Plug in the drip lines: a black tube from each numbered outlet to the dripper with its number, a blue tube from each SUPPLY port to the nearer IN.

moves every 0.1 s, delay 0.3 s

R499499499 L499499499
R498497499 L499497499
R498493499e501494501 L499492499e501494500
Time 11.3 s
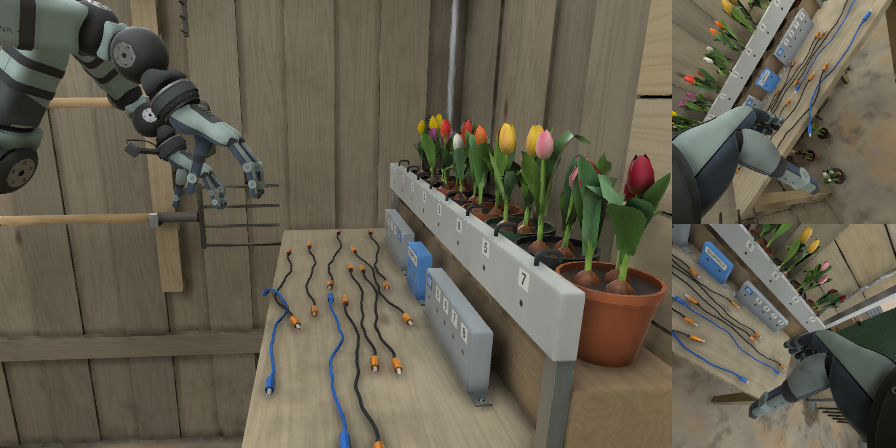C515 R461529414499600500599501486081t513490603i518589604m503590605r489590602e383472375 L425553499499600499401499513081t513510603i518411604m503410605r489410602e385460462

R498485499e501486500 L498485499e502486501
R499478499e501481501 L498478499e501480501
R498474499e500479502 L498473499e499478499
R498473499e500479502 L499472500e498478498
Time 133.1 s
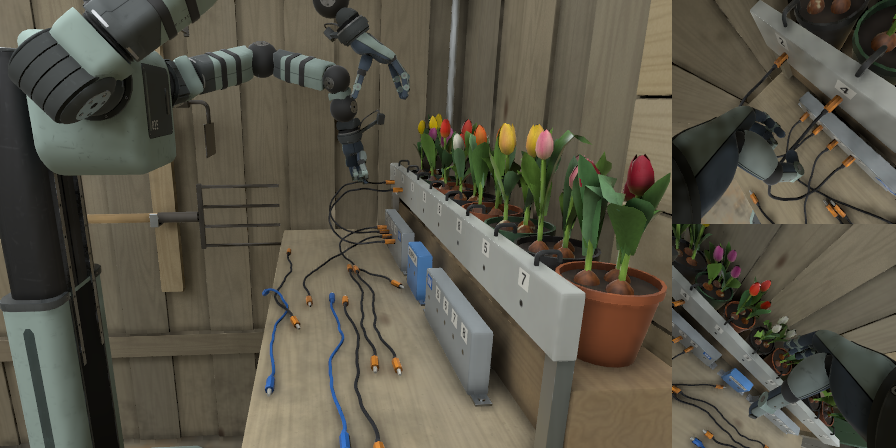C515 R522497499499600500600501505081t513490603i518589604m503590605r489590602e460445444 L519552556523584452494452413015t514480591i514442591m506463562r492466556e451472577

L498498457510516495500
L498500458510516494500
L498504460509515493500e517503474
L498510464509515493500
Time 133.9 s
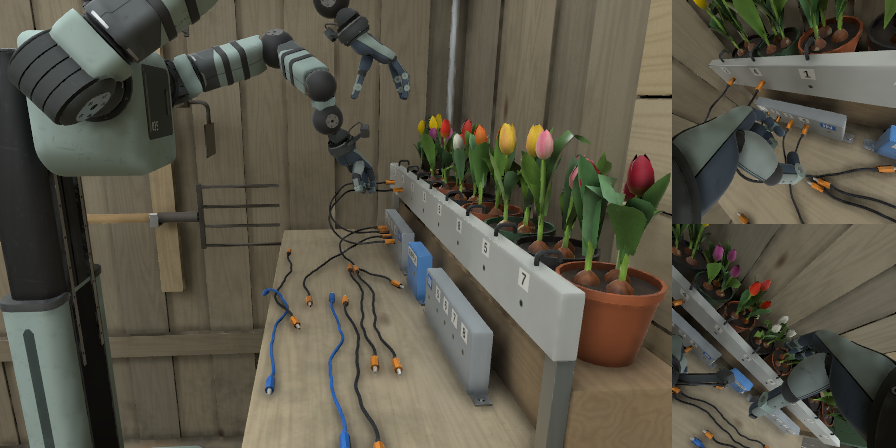C515 R523497499499600500600501505081t513490603i518589604m503590605r489590602e460446445 L518554523519593470448483416017t514481591i514440591m506463562r492466556e463467558

L499538479506515490500
L500539479505516490500
L502538478505516489500
L506535477504513490500
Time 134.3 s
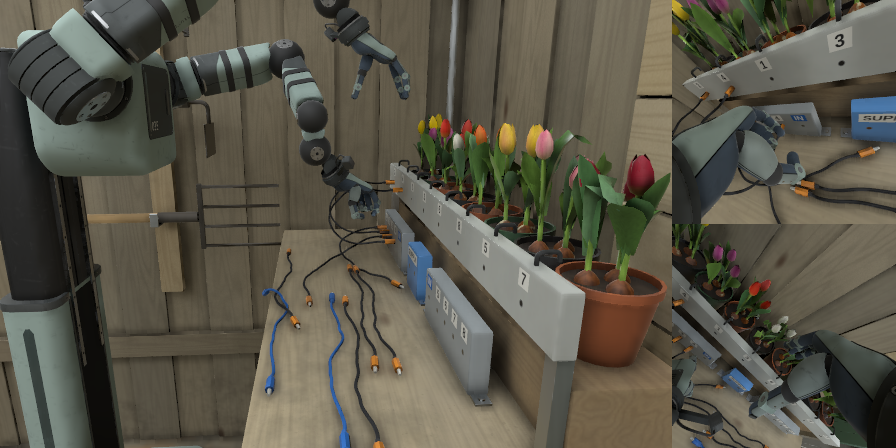C515 R523497499499600500600501505081t513490603i518589604m503590605r489590602e460446445 L518568513525593474429500430017t514481591i514440591m506463562r492466556e469474549

L513531475502509493500
L517524476501506496500
L516516480500503498500
L511509487
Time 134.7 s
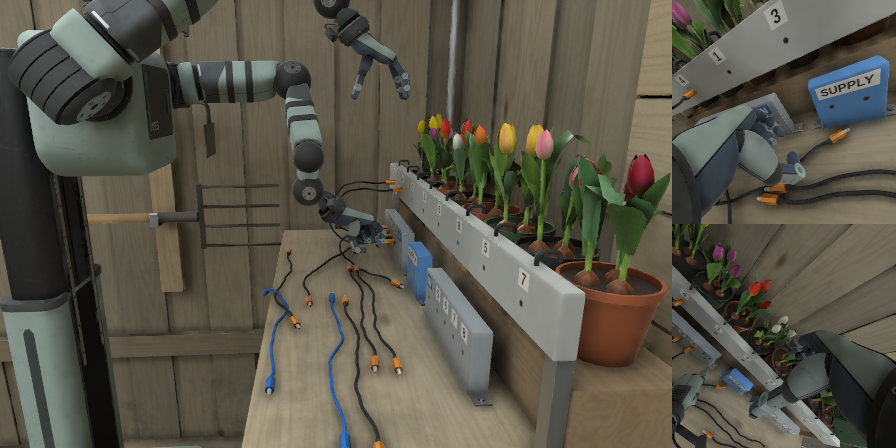C515 R523497499499600500600501505081t513490603i518589604m503590605r489590602e460446445 L520584504533591474417515446017t514481591i514440591m506463562r492466556e473487541

L505504494
hold
hold
hold
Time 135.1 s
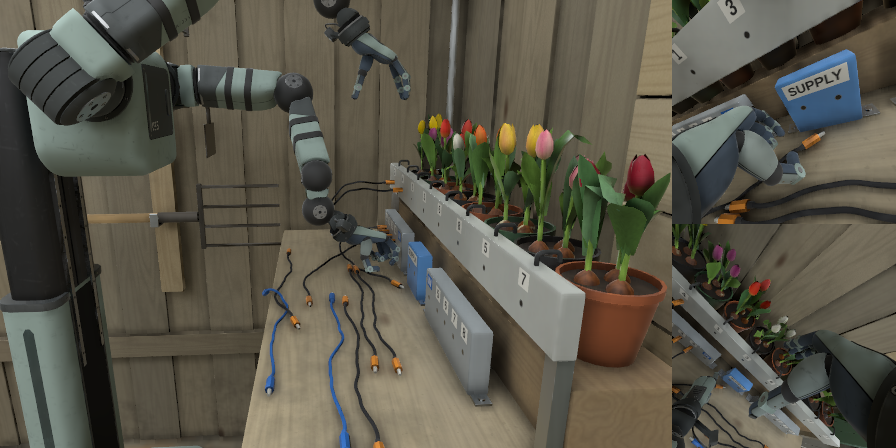C515 R523497499499600500600501505081t513490603i518589604m503590605r489590602e460445445 L527591497534590473415517450017t514481591i514440591m506463562r492466556e475494533

hold
hold
L504504495500498500500
L508509491500497501500
L509512490
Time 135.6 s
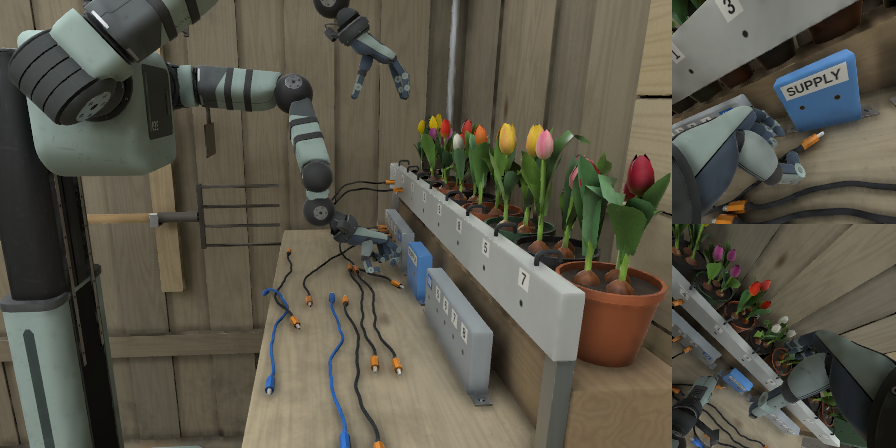C515 R523497499499600500600501505081t513490603i518589604m503590605r489590602e460445445 L527591497534590473415517450017t514481591i514440591m506463562r492466556e475495532

L507512492500498500500
L503511495
L500510498t500498500i500502500
L499507500t500495500i500505500
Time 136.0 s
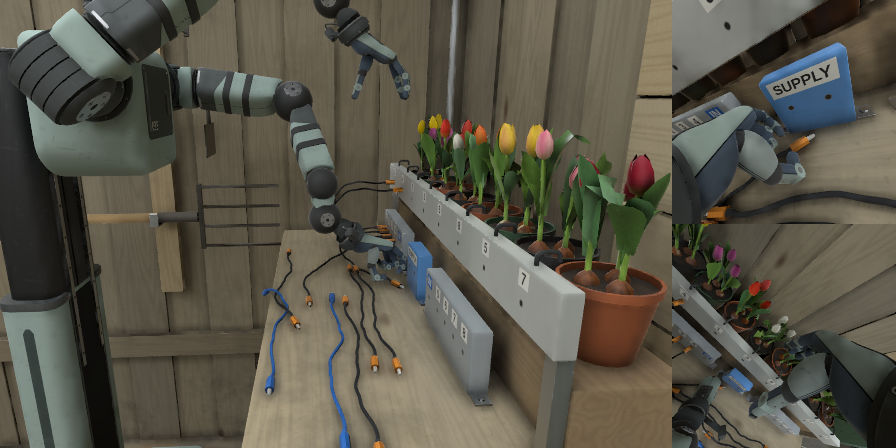C515 R523497499499600500600501505081t513490603i518589604m503590605r489590602e460446445 L530595494534590474417516447017t514481591i514440591m506463562r492466556e474499529

L499504500499500500500
L498503499498500503500i501505500
L498502499497500505500t500498500i501505500
L498502499496500506500i501505500
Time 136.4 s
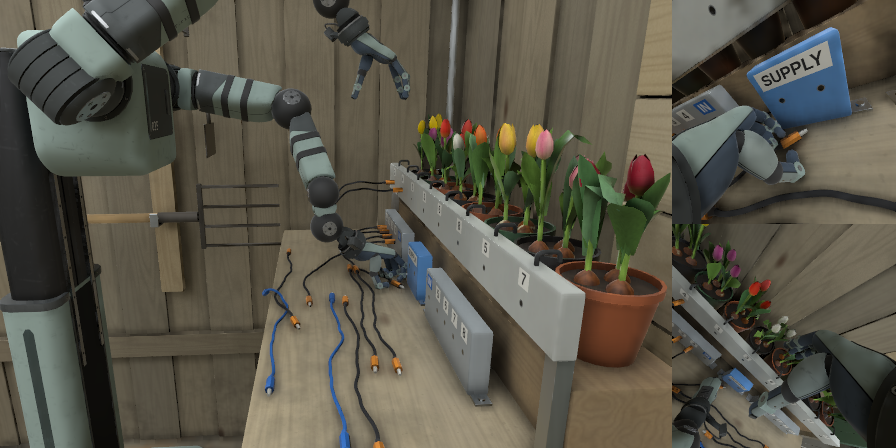C515 R522497499499600500600501505081t513490603i518589604m503590605r489590602e460445445 L531599493534590474417516446012t515478590i514444592m506463562r492466556e474503526

L497502499496500507500t499498500i500505500
L497501498496500507500t499498501i500505500
L497500498497500505500t499498501i500503500
Lt500499500i501503499
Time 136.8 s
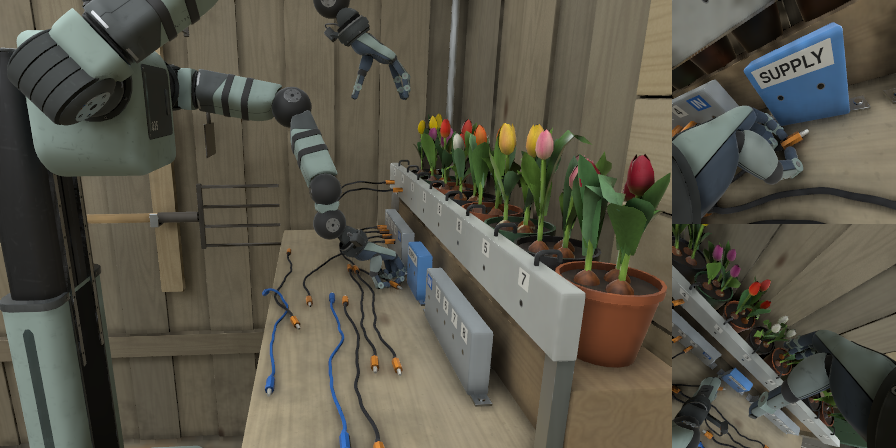C515 R523497499499600500600501505081t513490603i518589604m503590605r489590602e460446445 L530599492528591469416507446006t515475590i515449592m506463562r492466556e474502528

L497500499t501494497i502507496m500500498r500500498
Lt501490495i502512493m500500497
Lt501491496i502510494r500500497
Lt500495498i499506497m500500497
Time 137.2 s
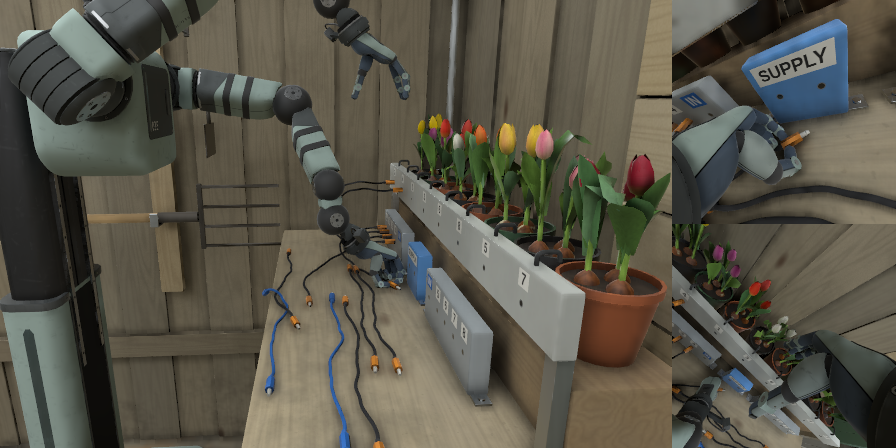C515 R523497499499600500600501505081t513490603i518589604m503590605r489590602e460446445 L530599492523591466416501445003t515473590i516451592m506463562r492466555e474501529

Lt500496499i496505498r500500498
Lm500500497r500500498
Lt501494498i500506497r500500498
Lt501493497i501507496m500500497r500500498
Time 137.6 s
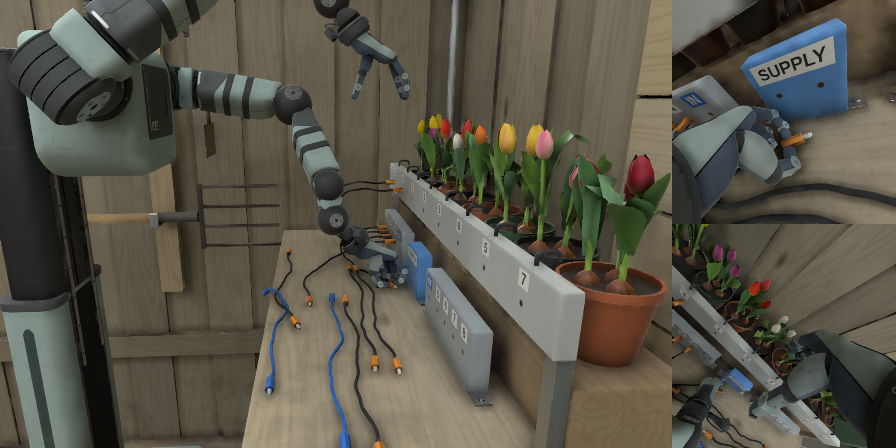C515 R523497499499600500600501505081t513490603i518589604m503590605r489590602e460445445 L529600492523591466416501445002t514473590i518453591m506463558r492466552e474501529

Lt501492497i501508496r500500498
Lt501493497m500500498r500499498
Lt501494498i501506497m500499498r500499498
L499499499t501492497i502509496m500499499
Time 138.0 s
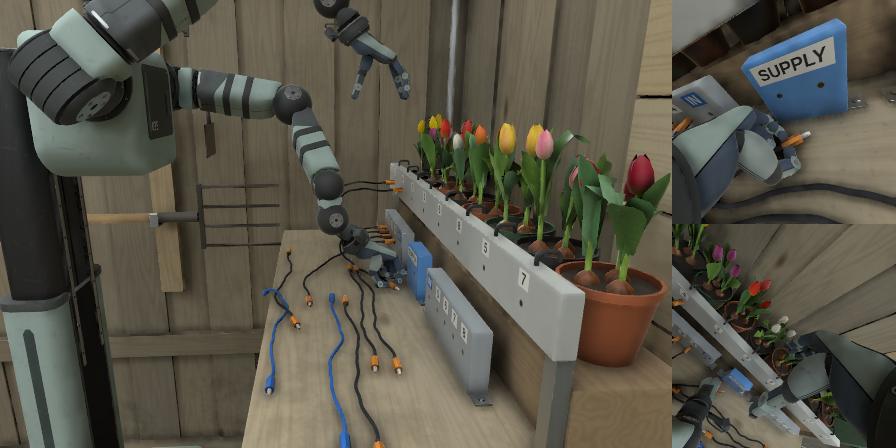C515 R523497499499600500600501505081t513490603i518589604m503590605r489590602e460445445 L529599492523591466416501445002t514473590i515453591m506463555r492466550e474501529

L498495499t502485493i503514491m500499500r500499500
L496489499499498501500t502482490i503517488r500499500
L491482500498495503500t502486493i502513492r500499499
L485478500497492506500t502487494i502512493m500500499
L480473502496489508500
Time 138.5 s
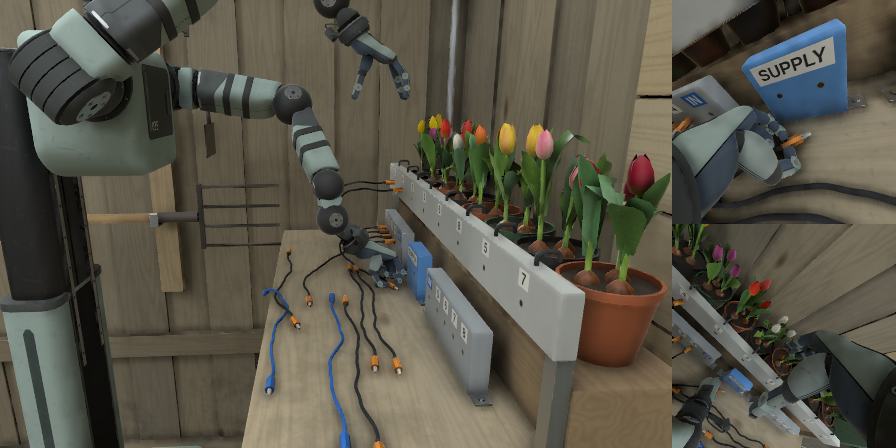C515 R523497499499600500600501505081t513490603i518589604m503590605r489590602e460446445 L529599492522591466416500445003t514473590i517453592m506462553r492465548e474500529

L478469506494486509500t502487493
L478465512493485509500t503485492i503513491
L478463516493486509500t503483490i504515489
L479463519492486508500t503480488i504517487e492478530
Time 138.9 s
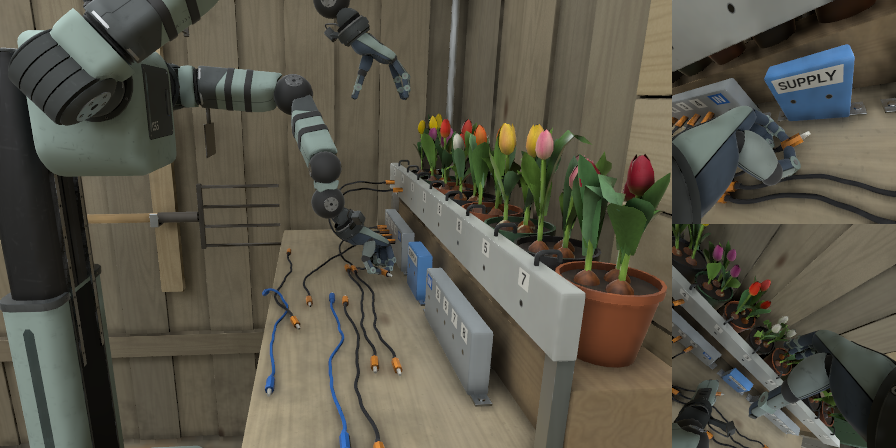C515 R523497499499600500600501505081t513490603i518589604m503590605r489590602e460445445 L524590492519591464423492437002t514473590i516453592m506462553r492464547e475494533

L479465520491486508500t504478486i505519485e490482532
L479465521491486507500t504476484i505521483
L480464521491486507500t504474482i506523480
L484467522490486506500
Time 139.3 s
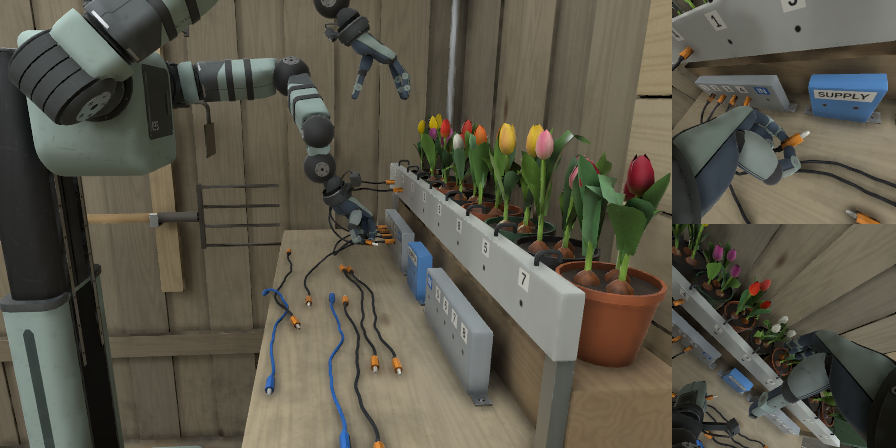C515 R523497499499600500600501505081t513490603i518589604m503590605r489590602e460445445 L515575498516589458440475424002t514472590i516454591m506462552r492464547e472484544

L488471522490486505500
L495479522490486505500t504476483i506522481
L502486522489486504500t503480487i504519486m500500499r500499499
L510494522489486503500t503484491i504516490m500499498
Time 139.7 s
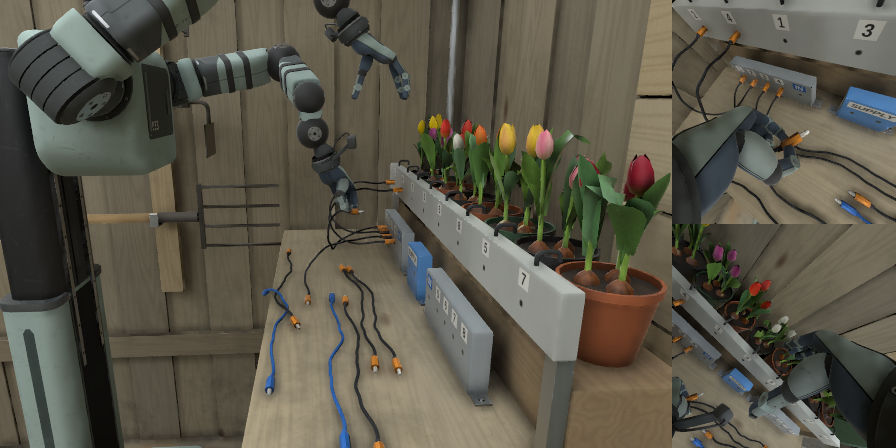C515 R523497499499600500600501505081t513490603i518589604m503590605r489590602e460445445 L507560508518584449460459418002t514472590i516453591m506462552r492464547e465475558

L517501523489487502500t502488494i502512493m500499499
L525507524489487502500
L531511523489486501500m500501501
L532511517489486500500
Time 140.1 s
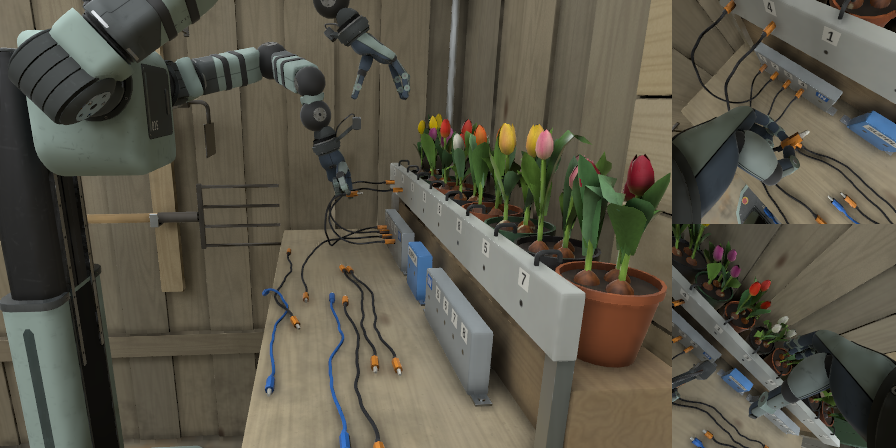C515 R523497499499600500600501505081t513490603i518589604m503590605r489590602e460445445 L508553517525577441480444420002t514472590i516453592m506462551r492463546e457474570

L529510509490487499500t503484491i502515490r500500501
L522507503493490499500t504482489i502517488m500500501
L516505500495494499500t504479487i503519486
L509502499497497499500t504480487i504518486
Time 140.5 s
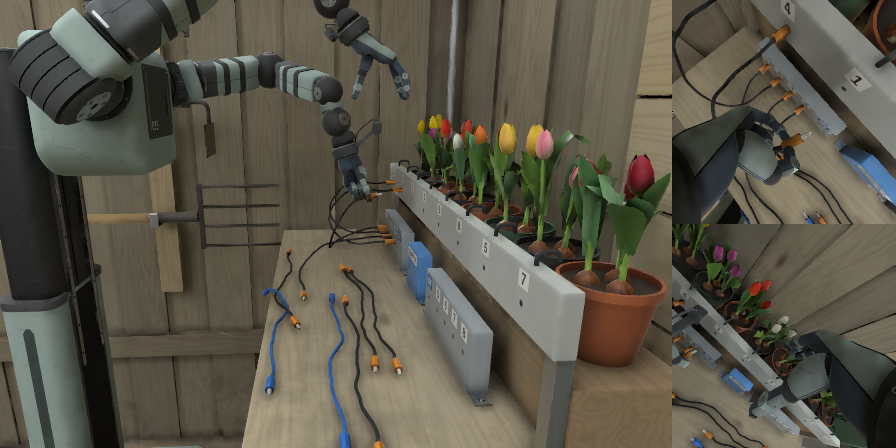C515 R523497499499600500600501505081t513490603i518589604m503590605r489590602e460445445 L521557527536567435497431428002t513472590i517453592m506462552r492463546e455479574

L502500499499498499500t503484491i503514490m500500499r500500499
L499499499t503487493i502512492
Le501505500
L499499499m500500501
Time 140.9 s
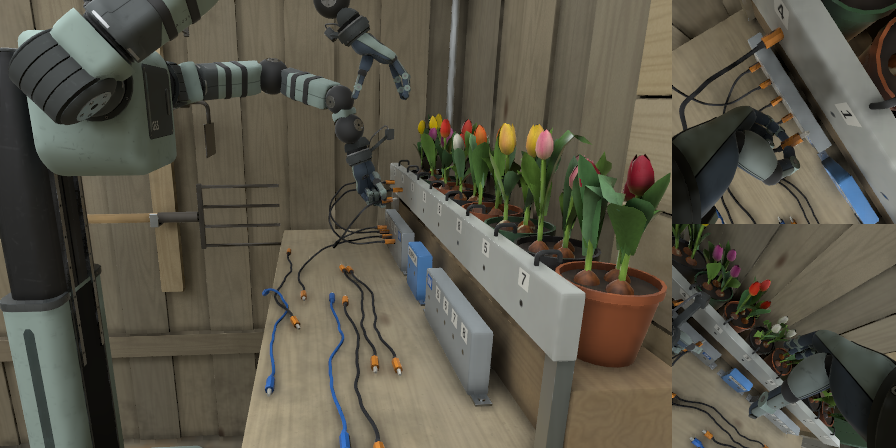C515 R523497499499600500600501505081t513490603i518589604m503590605r489590602e460445444 L529560528544561433504425434002t514472590i516454592m506462553r492463547e457483573

hold
L500499499500500501500
L505498500500501504500
L510497501500502508500
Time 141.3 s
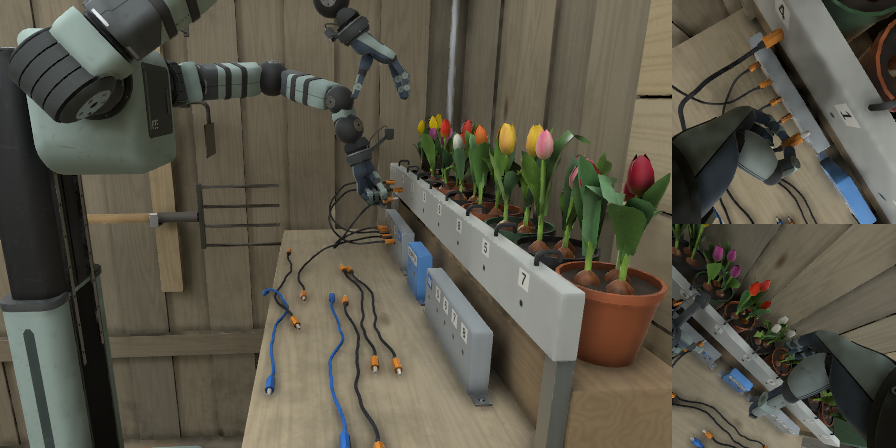C515 R523497499499600500600501505081t513490603i518589604m503590605r489590602e460445444 L529560528545560434504425434002t514472590i517454592m506462552r492463546e457484573

L513497501500502510500
L514497500499501509500
L512497500499501505500
L509498500
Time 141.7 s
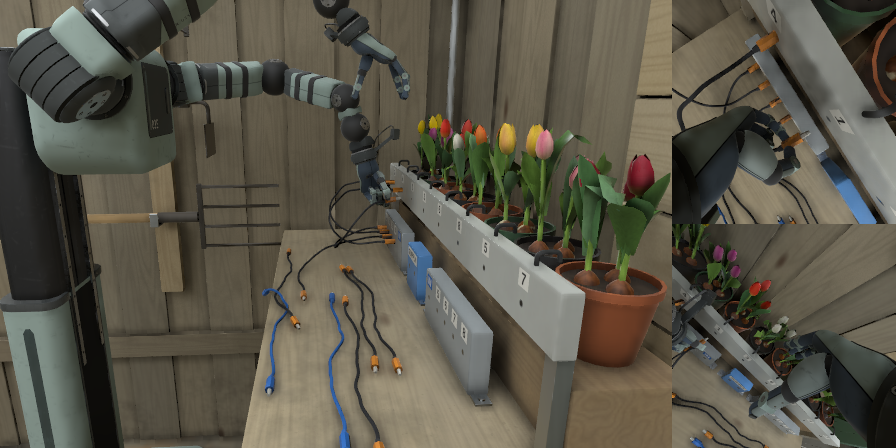C515 R523497499499600500600501505081t513490603i518589604m503590605r489590602e460445444 L531560529540563433508425434002t514473590i517454592m506462553r492463546e460483570

L508499500
L507498500
L507498499
L509497498t504484491i502514490r500500501
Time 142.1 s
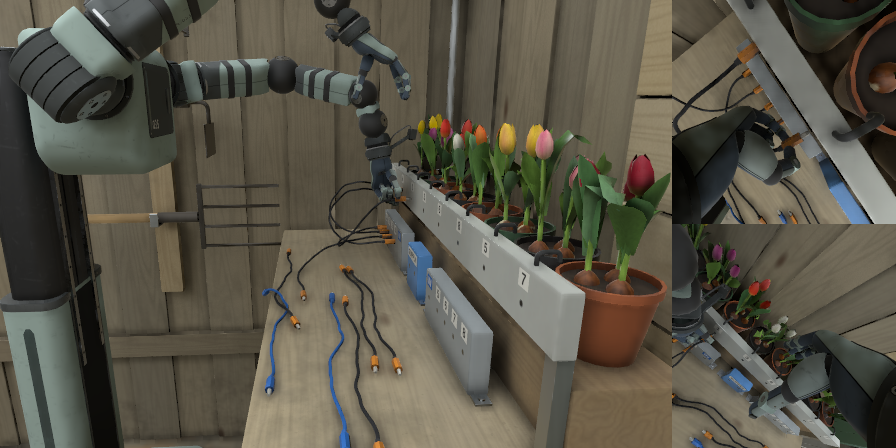C515 R523497499499600500600501505081t513490603i518589604m503590605r489590602e460445444 L537559529533565432513425435002t514473590i517454592m506462553r492463546e465482561

Lt505482489i503517488
Lt505480487i504519486
L504498499t506477485i505520484
Lt506475483i506522482
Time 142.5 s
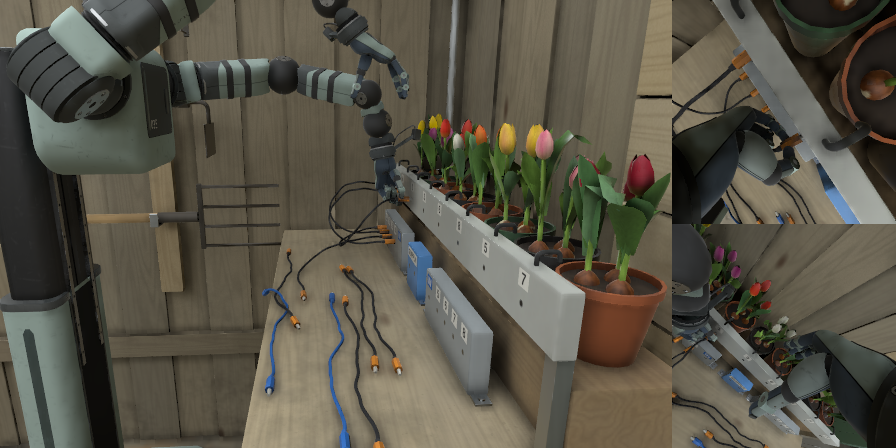C515 R522497499499600500600501505081t513490603i518589604m503590605r489590602e460445444 L540559529533565432514425435002t513472590i516453592m506462553r492463546e467483558

Lt506475482i506523481
L502499498i506523480
L500500497t505480487i505519486
L499500497t502493496i502507496
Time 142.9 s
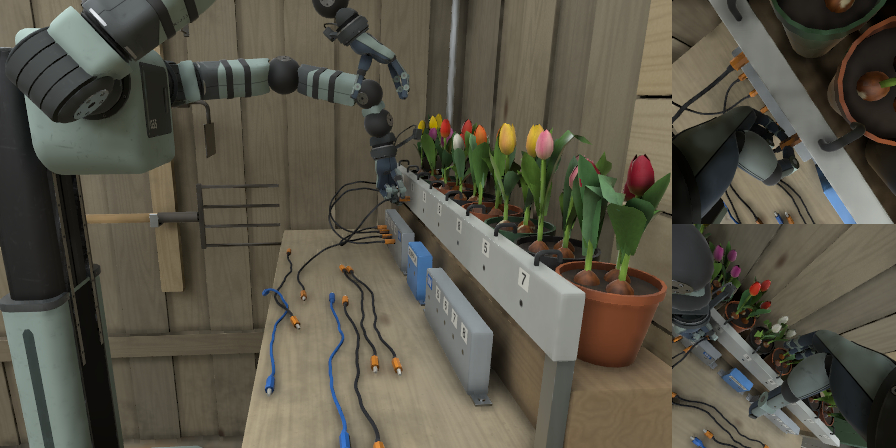C515 R522497499499600500600501505081t513490603i518589604m503590605r489590602e460445445 L540559529533565432514425435002t513472590i515453592m506462553r492463547e467483557

Lt500501500i500501500
Li499500500
L499498498t500501500i499500500
L494498498t500501500i500500499
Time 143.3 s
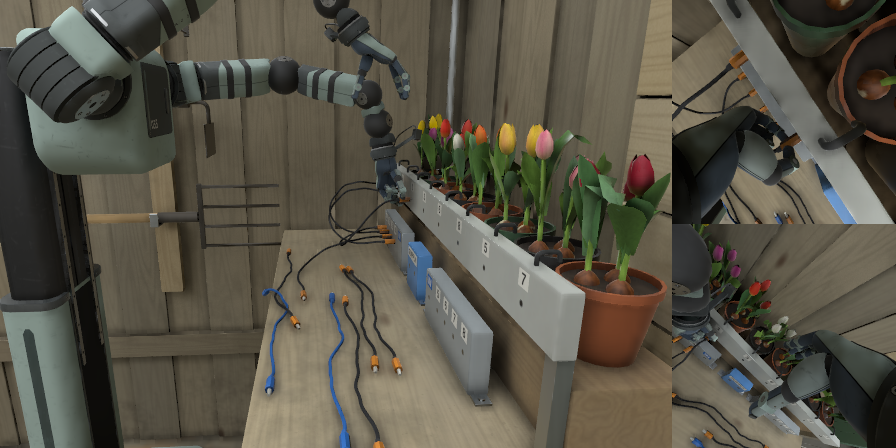C515 R523497499499600500600501505081t513490603i518589604m503590605r489590602e460445445 L540560529533565432513425435002t513472590i516453592m506462553r492463547e467483558

L490498498t500503500i500498499
L487499498t500506500i499493499m500501503r500501502
L488498498i499492499m500500505r500501504
L492498499t501501500i499495500m500500505r500501504
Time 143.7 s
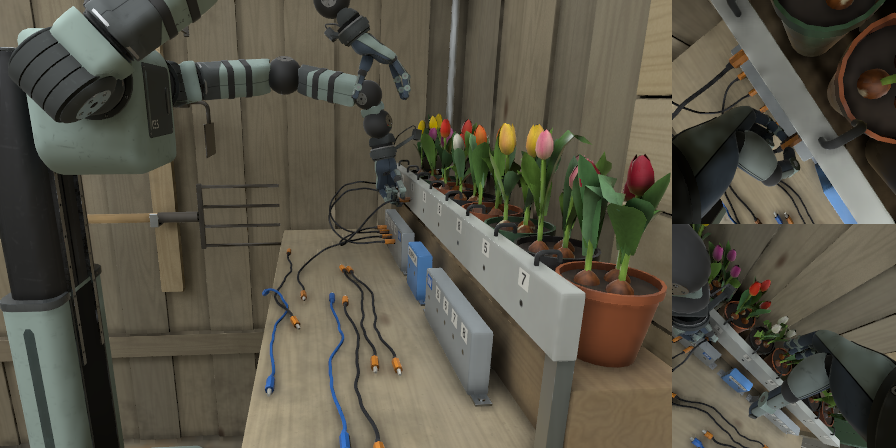C515 R523497499499600500600501505081t513490603i518589604m503590605r489590602e460445444 L539559529533565432513425435005t513474590i515451592m506462553r492463547e467483559

Lt501498500i500499500m500500505r500501505
Lm500501504r500501504
Li500501500m500501504r500501503
Lr500501502
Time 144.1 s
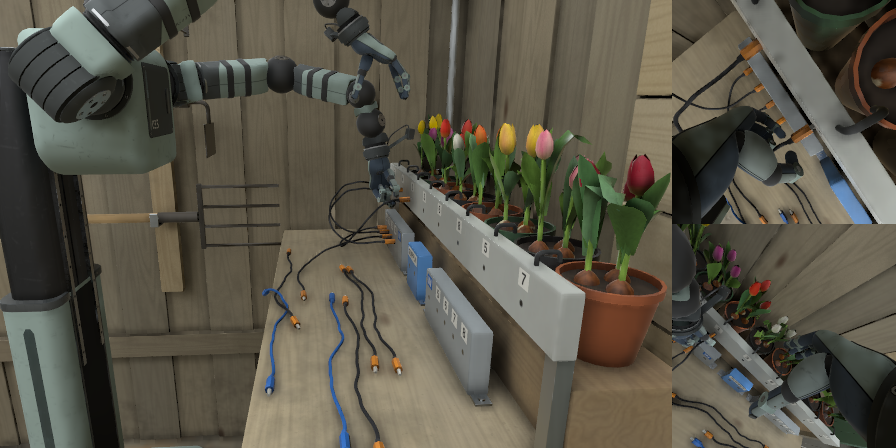C515 R522497499499600500600501505081t513490603i518589604m503590605r489590602e460445444 L535559528533565432513425435013t513479590i514444591m506463557r492464550e464482563

hold
hold
L498500499
L498500499
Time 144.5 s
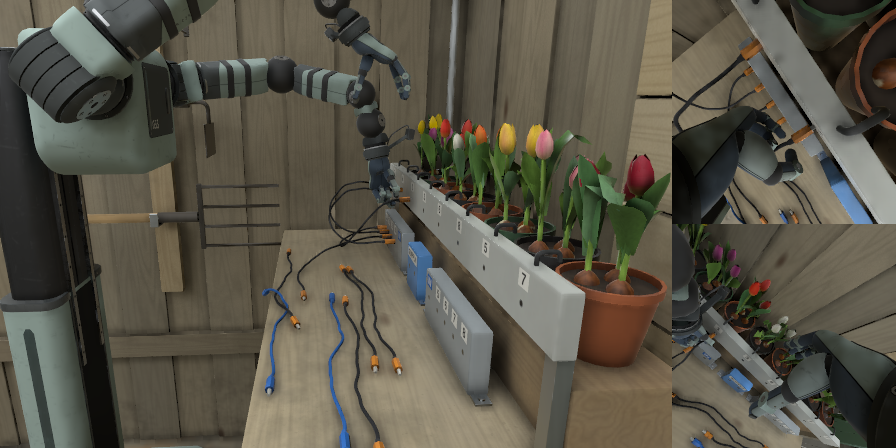C515 R523497499499600500600501505081t513490603i518589604m503590605r489590602e460445444 L535559528533565432513425435010t514477590i514444591m506464562r492466555e464482563

hold
hold
L499500498t500497500i500503500
L499501498t501496500i501505500
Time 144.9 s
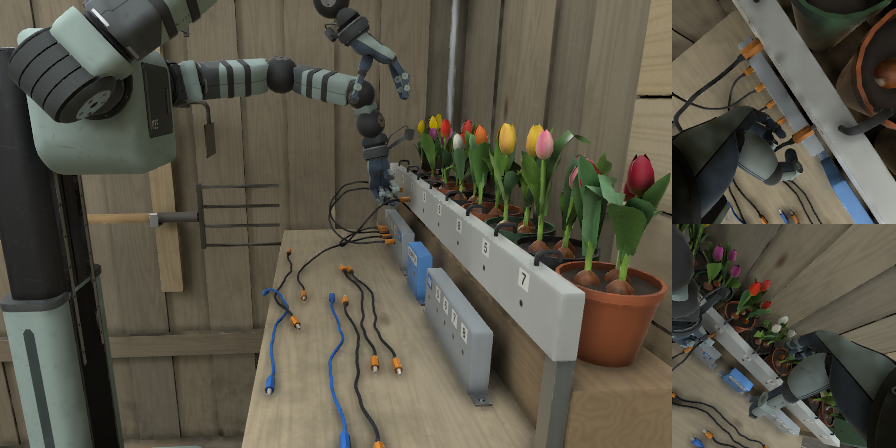C515 R523497499499600500600501505081t513490603i518589604m503590605r489590602e460445444 L535559528533565432513425435010t514477590i514444591m506464562r492466555e464482563

L498501498
Lt500497500i500505500
Li500505500
Lt500498500i501505500
L500499499t500498500i501505500
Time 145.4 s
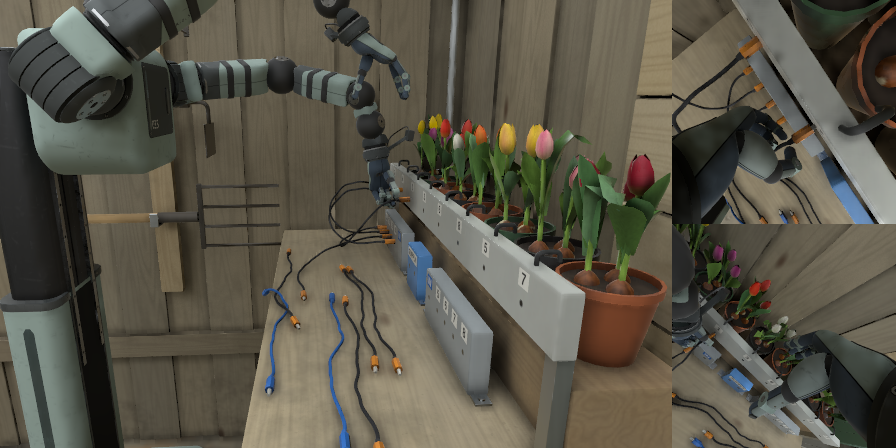C515 R523497499499600500600501505081t513490603i518589604m503590605r489590602e460445444 L535560528533565432513425435005t515473590i515449591m506464562r492466555e464482563

Lt500497500i500505500
L502498499t500501500i500505499
L504497499i501505499
L506496499t501497499i501504498
